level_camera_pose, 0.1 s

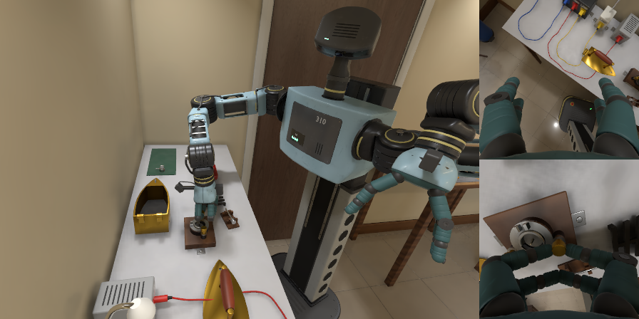R -47 544 627, 13 99 -1, 6 0 100, 11, tips 19 -14 108, 19 13 108, -19 4 103, -19 -5 102. L 279 266 316, -32 90 -30, -74 -4 68, 112, tips 19 66 131, 19 -66 131, -19 -66 131, -19 66 131. Base. Camera 583, 4 46 89, 100 -10 0
R488636407513599499506500600011t500500500i500500500m500500500r500500500 L570566329468590470426496568112t500500500i500500500m500500500r500500500 B500500500

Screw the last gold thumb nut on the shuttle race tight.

R488636407513599499505500600000t500512491i500482485m500492494r500507495 L570566329469590470426497568112
